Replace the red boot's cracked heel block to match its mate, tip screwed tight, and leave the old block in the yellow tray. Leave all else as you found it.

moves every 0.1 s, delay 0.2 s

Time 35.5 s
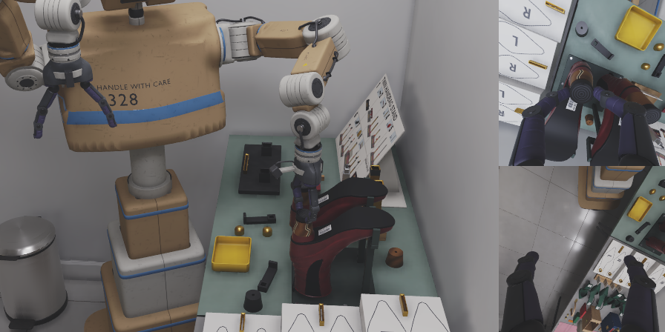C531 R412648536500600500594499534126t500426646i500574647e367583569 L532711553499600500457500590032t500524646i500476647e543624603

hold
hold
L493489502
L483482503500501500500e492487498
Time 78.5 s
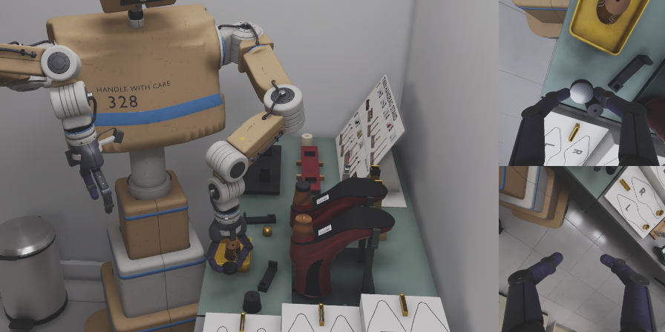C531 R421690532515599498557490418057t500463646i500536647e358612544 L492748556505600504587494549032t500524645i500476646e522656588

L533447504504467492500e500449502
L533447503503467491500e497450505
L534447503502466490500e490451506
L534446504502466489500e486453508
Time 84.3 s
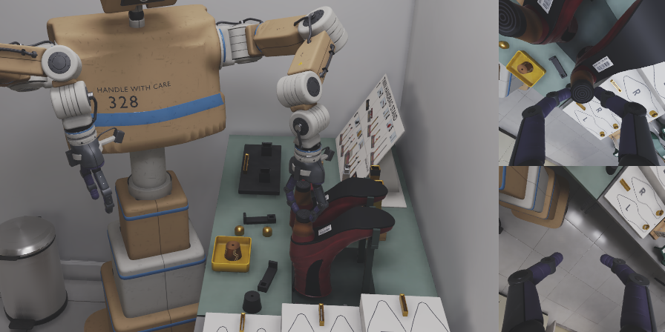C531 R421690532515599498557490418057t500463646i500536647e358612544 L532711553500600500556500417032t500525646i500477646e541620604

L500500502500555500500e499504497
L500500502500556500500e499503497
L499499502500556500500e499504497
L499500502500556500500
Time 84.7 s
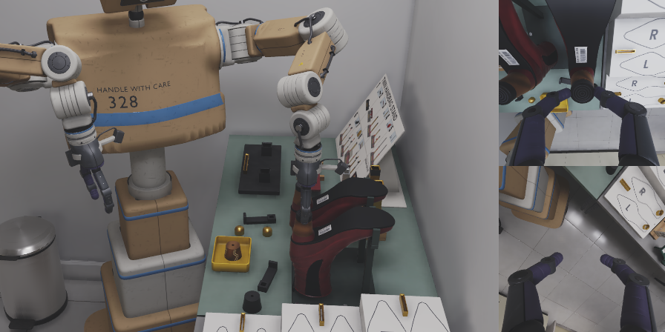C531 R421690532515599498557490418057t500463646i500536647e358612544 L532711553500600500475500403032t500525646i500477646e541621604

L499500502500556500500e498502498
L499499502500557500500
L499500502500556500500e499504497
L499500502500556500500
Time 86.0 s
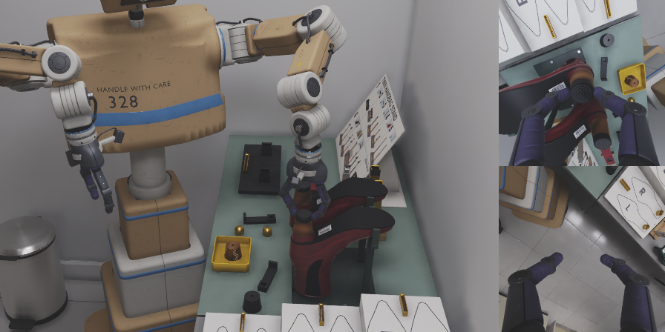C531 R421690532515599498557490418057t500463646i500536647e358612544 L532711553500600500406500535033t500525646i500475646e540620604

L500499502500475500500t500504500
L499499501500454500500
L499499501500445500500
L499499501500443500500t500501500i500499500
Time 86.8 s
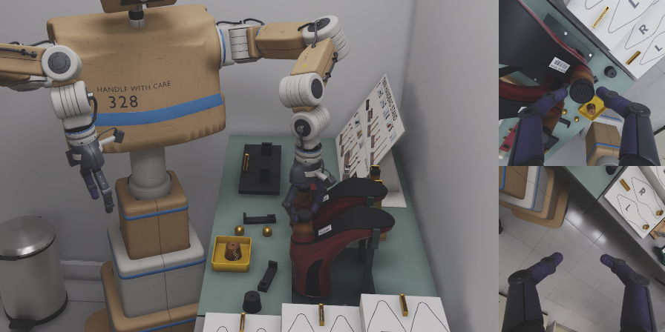C531 R421690532515599498557490418057t500463646i500536647e358612544 L532712553499600500437499423043t500530646i500471646e543625604

L499499502500442499500i500499500e496499497
L499499501500443500500e496499497
L499499501500442500500
L499499501500441500500e497502496
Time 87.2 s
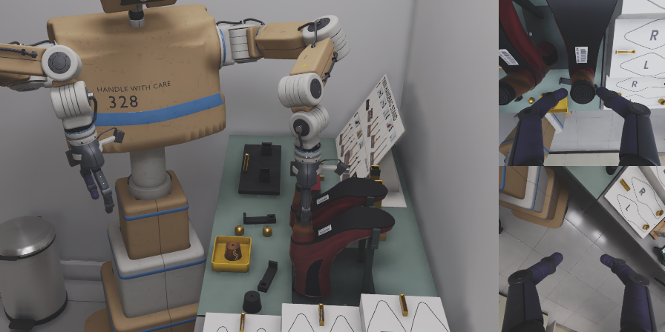C531 R421690532515599498557490418057t500463646i500536647e358612544 L532712553500600500517500401043t500530646i500470646e543625604

L500499502500441500500e497500497
L499498501500442500500e497501497
L499499502500443500500e497501497
L499499502500443500500
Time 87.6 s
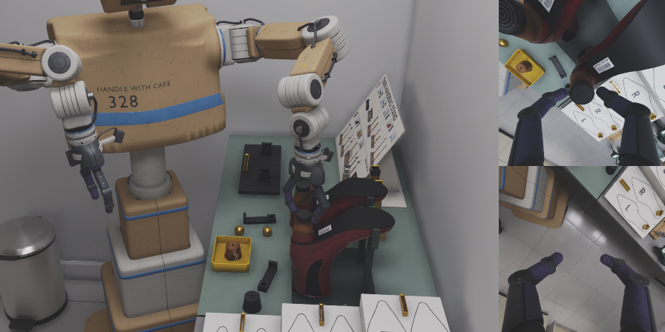C531 R421690532515599498557490418057t500463646i500536647e358612544 L532712553501600500587500451044t500530646i500470646e543625603

L499499501500443500500e497499498
L500499501500442500500
L500498502500441500500e498501498
L499499502500441501500e499502498
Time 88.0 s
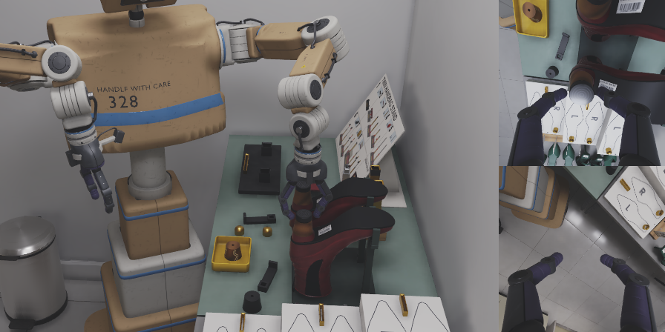C531 R421690532515599498557490418057t500463646i500536647e358612544 L532712553501600500594499534044t500530646i500470646e543625603

L499499501500442500500e498501498
L499499502500443500500e498500498
L499499502500443500500
L499499502500442500500e499501499
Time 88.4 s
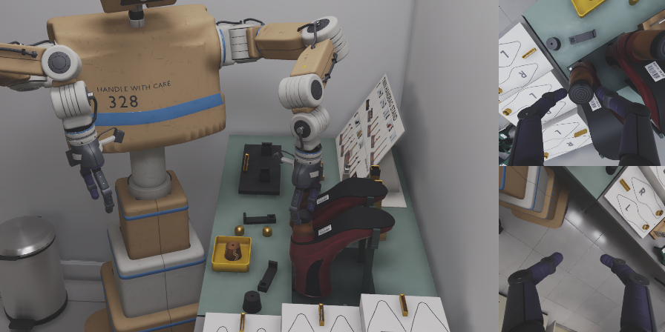C531 R421690532515599498557490418057t500463646i500536647e358612544 L532712553500600501534499594044t500530646i500470646e543625603

L500499501500443500500
L500498501500445500500e499503498
L500499502500466500500
L499499502500488500500
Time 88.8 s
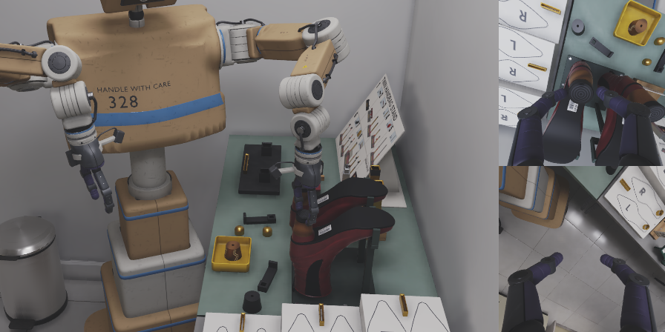C531 R421690532515599498557490418057t500463646i500536647e358612544 L532712553499600500452499587044t500530646i500470646e543626603

hold
hold
Lt500495500i500504500
hold
L499499501500501500500i500504500
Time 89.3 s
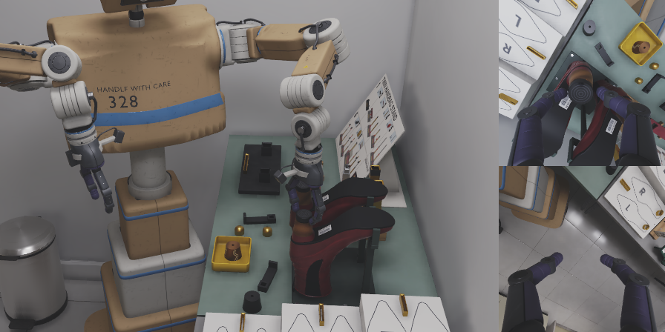C531 R421690532515599498557490418057t500463646i500536647e358612544 L532712553499600500442499582044t500530646i500470646e544626603

Lt500496500i500504500
Lt500496500i500499500
L499498502499505500500t500499500i500503500
L499498501499525500500t500494498i500511497
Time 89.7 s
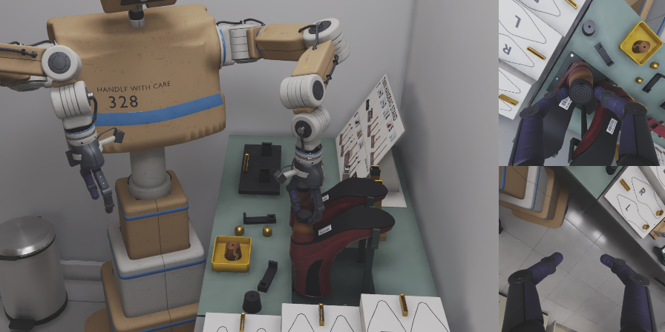C531 R421690532515599498557490418057t500463646i500536647e358612544 L532712553499600501443499582035t500525646i500473646e543626603

L500499501500545500500t500490496i500519494
L499499501500555500500t500488496i500520494
L499498501500557500500t500487496i500520494
L499498502500558500500e492490497
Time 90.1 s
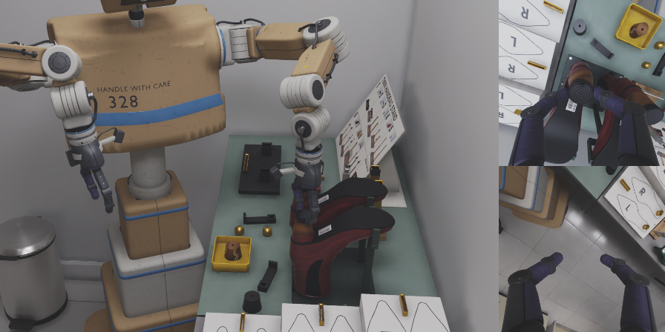C531 R421690532515599498557490418057t500463646i500536647e358612544 L532712553499600500485499599032t500523645i500475646e543625603

L498498502499557500500
L498498502499556500500t500488496e496497498
L498498502500556500500e498503497
L498498502500556500500e499505497
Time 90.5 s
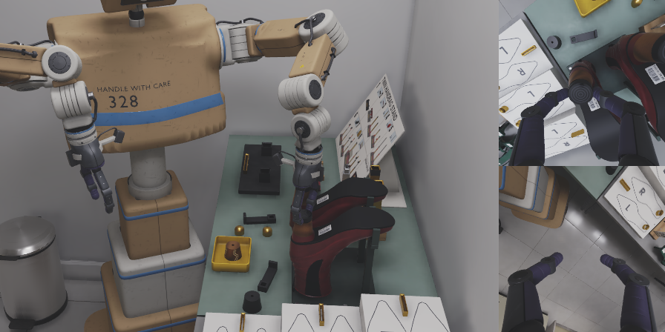C531 R421690532515599498557490418057t500463646i500536647e358612544 L532712553500600500566500575032t500523646i500475646e541621603

L498499503500557500500
L498498503500558499500e498502497
L498498503500557499500
L499499503500557500500e498501498
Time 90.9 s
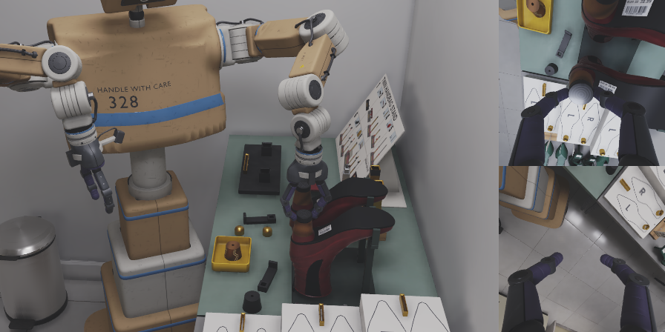C531 R421690532515599498557490418057t500463646i500536647e358612544 L532712552500600500600500499032t500523646i500475646e541621603

L499498504500558500500e499503498
L500498504500556500500e499502498
L500499503500556499500e498502497
L500499503500557499500e499504497
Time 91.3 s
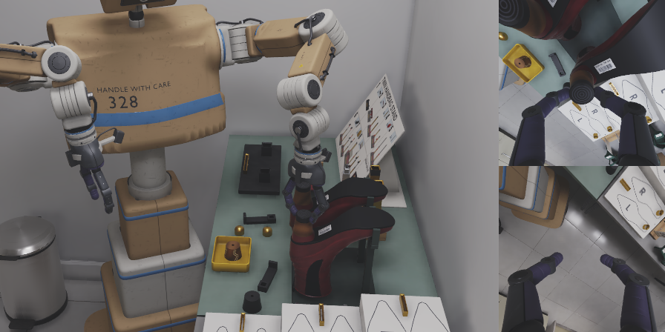C531 R421690532515599498557490418057t500463646i500536647e358612544 L532712552500600500564500423032t500525646i500477646e541621604

L500499503500556500500
L501499503500557500500i500517494e499502498
L501498503500558500500
L501499502500557500500e499503498
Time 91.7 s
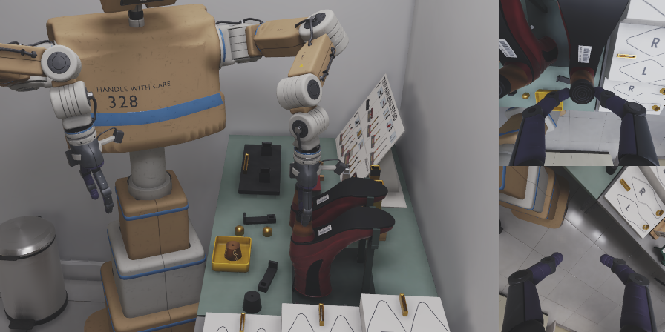C531 R421690532515599498557490418057t500463646i500536647e358612544 L532713553500600499484499401032t500525646i500477646e542622604

L500499502500557499500
L500498502500556499500e498502498
L500499502500558500500e500504498
L500499502500557500500
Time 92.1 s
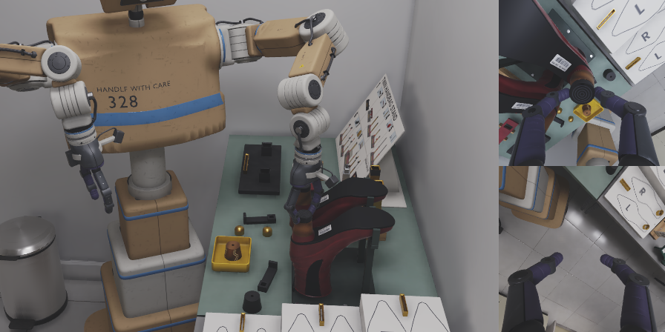C531 R421690532515599498557490418057t500463646i500536647e358612544 L532713553500600500415500448032t500525646i500477646e541621604

L500498502500554500500
L500498502500534500500
hold
hold
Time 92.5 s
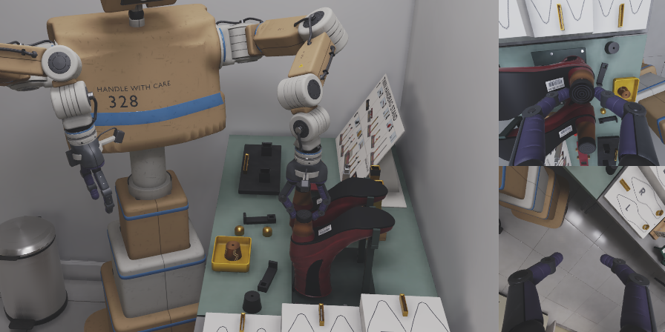C531 R421690532515599498557490418057t500463646i500536647e358612544 L532713553500600500403500524032t500524646i500476646e541620604

hold
Lt500493498i500509498
Lt500499500i500501500
Lt500502500i500498500
L499499501500496500500t500504500i500496500
L499499501500476500500t500504500
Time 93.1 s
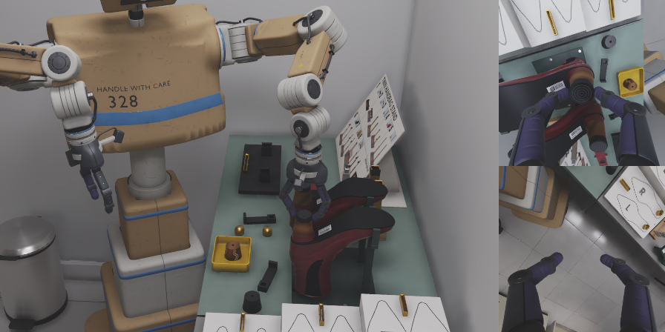C531 R421690532515599498557490418057t500463646i500536647e358612544 L532713553500600500404500528035t500526646i500474647e541620604

L499499501500454500500
L500499501500445500500i500498500
L500499501500444500500t500501500
L499499502500443500500
